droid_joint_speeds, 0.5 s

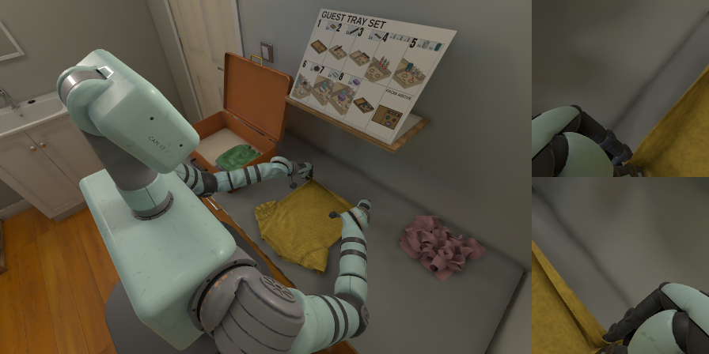R joints 34 19 -34 71 11 -44 52, 606 -123 39, 33 6 -94, 93 16 34, 0, tips 13 30 103, 18 39 105, 4 37 104. L joints 29 15 -23 72 14 -42 36, 608 145 39, 34 -6 -94, -92 16 -34, 0, tips 15 -30 104, 18 -43 106, 4 -39 104. Torso joints 329. Base. Camera 5 -332 836, 42 55 -72, 75 -66 -7

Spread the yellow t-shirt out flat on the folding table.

[0.04, -0.05, -0.02, -0.20, -0.08, 0.16, -0.01, 1.00, -0.001, -0.007, 0.007, 0.003, 0.007, 0.007, 0.000, 0.006, 0.004, 0.04, -0.03, -0.02, -0.19, -0.07, 0.16, -0.02, 1.00, -0.003, 0.006, 0.009, 0.001, -0.008, 0.007, 0.000, -0.004, 0.001, 0.000, 0.000, 0.000, 0.000]
